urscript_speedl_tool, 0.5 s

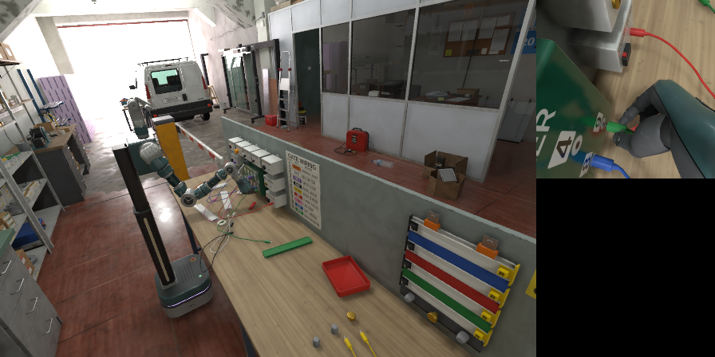R -181 801 1493, 35 77 54, 41 40 -82, 3, tips 15 34 125, 16 59 126, 7 45 62, -10 43 56, -22 41 51. Base. Camera 1763, -5 44 90, 99 11 0

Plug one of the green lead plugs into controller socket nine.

speedl(in_tool([0.005, -0.001, 0.002, 0.00, 0.00, 0.00]), a=5)
rq_move(255)
set_thumb([0.000, 0.001, -0.002])
set_index([-0.001, -0.002, -0.001])
set_middle([0.000, 0.000, 0.002])
set_ring([0.000, 0.000, 0.000])
set_little([0.000, 0.000, 0.000])
set_base([0.000, 0.000, 0.000])
